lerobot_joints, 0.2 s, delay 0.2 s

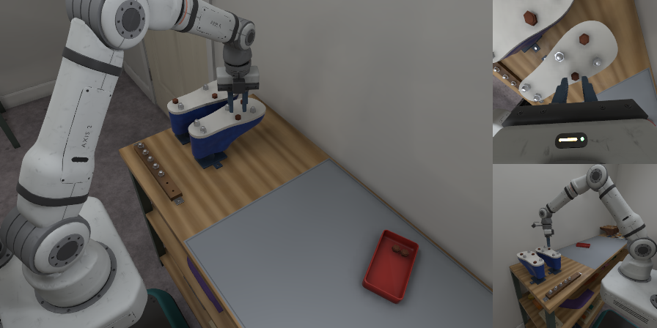R joints -20 32 90 0 58 139, 605 193 180, 0 0 -100, 87 -49 0, 26. Torso joints 441. Base. Camera 148 -484 810, 40 55 -73, 82 -57 2
{"j1.pos": -19.6, "j2.pos": 32.3, "j3.pos": 90.1, "j4.pos": -0.2, "j5.pos": 57.7, "j6.pos": 138.7, "grip.pos": 24, "t1.pos": 441.4, "forward.pos": 0.0, "left.pos": 0.0, "turn_left.pos": 0.0}

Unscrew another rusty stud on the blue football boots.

{"j1.pos": -19.6, "j2.pos": 33.0, "j3.pos": 90.6, "j4.pos": -0.2, "j5.pos": 56.5, "j6.pos": 138.7, "grip.pos": 24, "t1.pos": 441.4, "forward.pos": 0.1, "left.pos": 0.0, "turn_left.pos": 0.0}
